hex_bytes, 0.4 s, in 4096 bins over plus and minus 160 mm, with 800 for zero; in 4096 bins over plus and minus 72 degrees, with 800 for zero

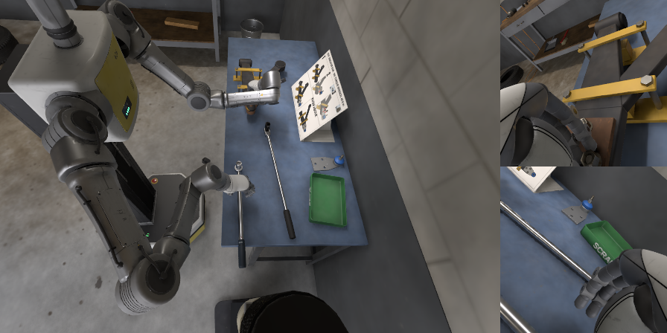R 11 880 389, 0 100 1, 97 0 25, 43, tips 14 21 134, 25 81 135, 7 80 136, -11 81 131. L 93 929 962, 0 100 0, 62 0 -79, 12, tips 16 -37 133, 25 -67 135, 6 -63 134, -11 -46 60. Base. Camera 1025, 6 87 50, 100 -7 0

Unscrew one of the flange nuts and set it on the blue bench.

8008008008008008009548008008008008008008008008008008008007FF7F68007FA802C32D3F7FA8317F97FF7D88008007CC801800800800800800800
